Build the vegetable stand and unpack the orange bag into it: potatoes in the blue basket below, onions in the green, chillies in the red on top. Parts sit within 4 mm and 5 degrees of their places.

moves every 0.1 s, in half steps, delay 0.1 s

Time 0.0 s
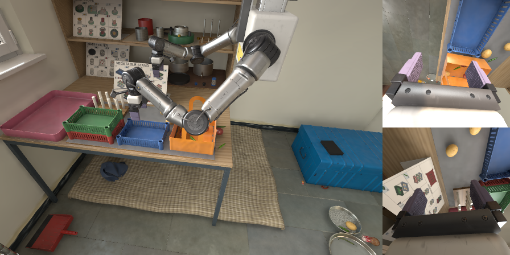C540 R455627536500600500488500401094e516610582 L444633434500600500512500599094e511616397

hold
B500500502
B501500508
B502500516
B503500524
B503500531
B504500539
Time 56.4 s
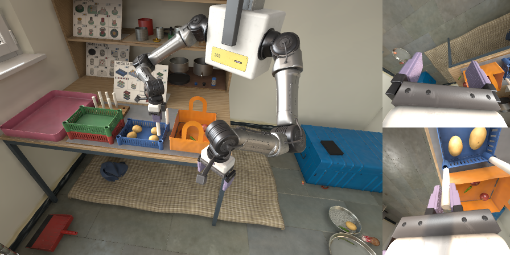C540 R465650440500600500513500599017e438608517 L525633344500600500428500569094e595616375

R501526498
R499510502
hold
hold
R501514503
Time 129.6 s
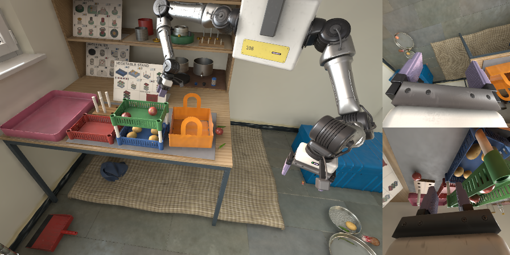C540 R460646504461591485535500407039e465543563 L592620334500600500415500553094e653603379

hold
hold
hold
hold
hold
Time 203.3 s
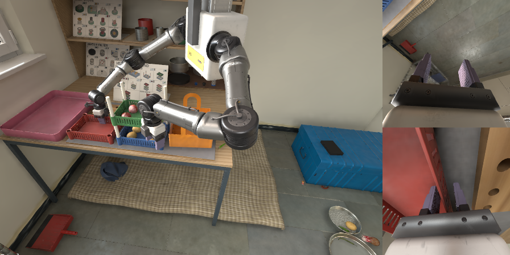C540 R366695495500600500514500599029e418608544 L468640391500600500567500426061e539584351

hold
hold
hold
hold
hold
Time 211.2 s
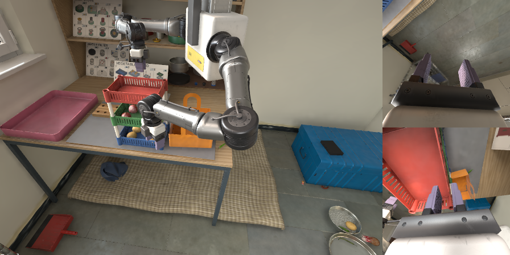C540 R440599485500600500513500599024e406560559 L468640391500600500567500426061e539584351

R500500500
hold
B499500499
B494504492
B483510478
B470516462
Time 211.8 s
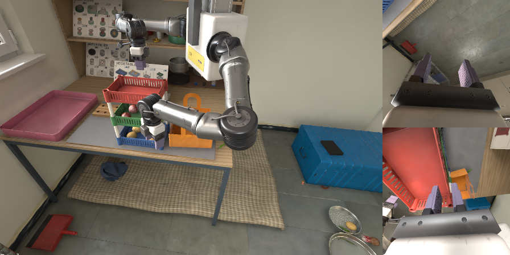C540 R442598487500600500516500599024e411560562 L468640392500600500565500424061e538584350

B459522448
B450525438
B444525432
B441523431
B442519433
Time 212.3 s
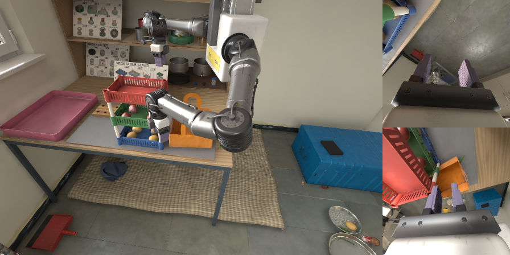C540 R471598504500600500537500593024e456560583 L475640405500600500547500412061e534584349

B447515439
B456510449
B468505463
B482502479
hold
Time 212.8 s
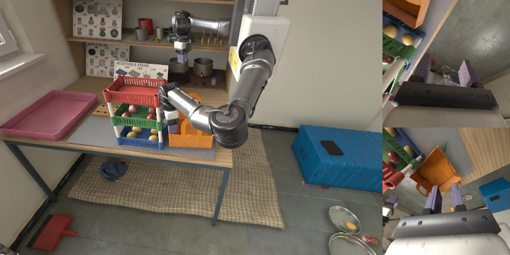C540 R495599516500600500552500586024e493560597 L483640419500600500532500405061e531584353

hold
hold
hold
hold
hold
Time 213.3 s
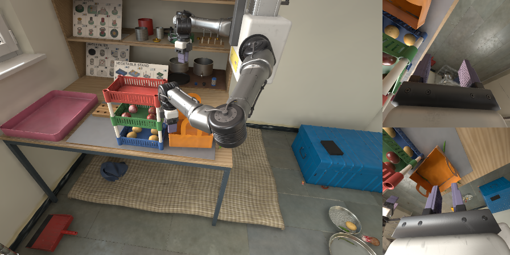C540 R494598516500600500552500586024e492560597 L482640418500600500532500405061e531584353

hold
hold
L521508495501498498511
L546516489502496496500
L574526481503492490500
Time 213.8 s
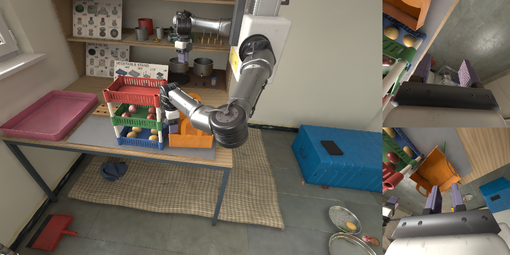C540 R494598516500600500552500586024e492560597 L487642417501600501533500406061e534584352

L593534475505488487500
L605538474505486485500
L607538478509484482500
L607540487510484480500
L606544498510482480500
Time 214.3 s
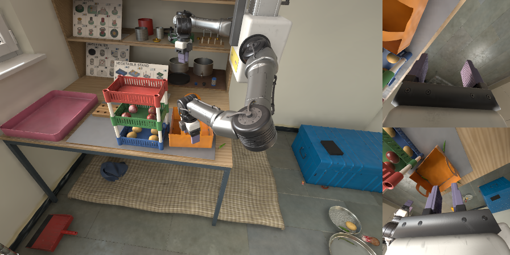C540 R495598516500600500552500586024e492560597 L513651412515599508545500411072e550578345

L606546513510480480500
L602548524513480479500
L595548539514482480500
L590550552513482482500
L585550563513482484500
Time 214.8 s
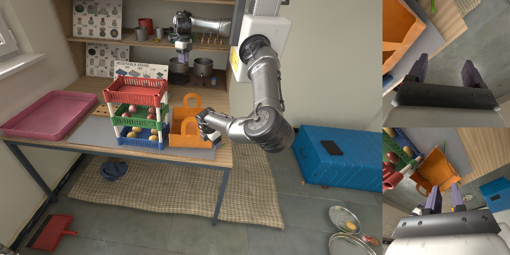C540 R495598516500600500552500586024e492560597 L541665421530593523561500421072e556581344

L581550566513484484500
L574546562511486488500
L565542557508488488500e493554519
L553534547506492492500e494546517
L537524532504496496500
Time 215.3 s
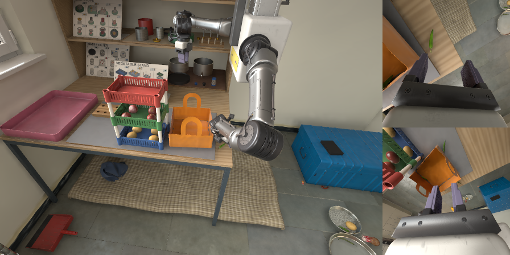C540 R495598516500600500552500586024e492560597 L558676436536587534569500428072e554596349

R500500500 L522512518
hold
hold
hold
hold
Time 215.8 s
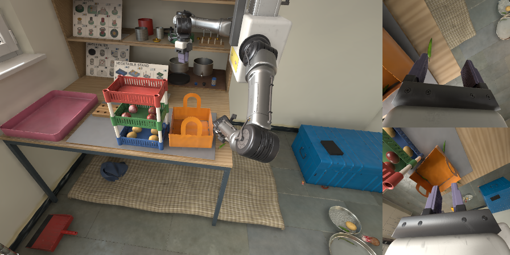C540 R495598516500600500552500586024e492560597 L560677437536587535569500428072e555598350

hold
L499500497
hold
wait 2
L507520513500502500500
L517540524500506500500
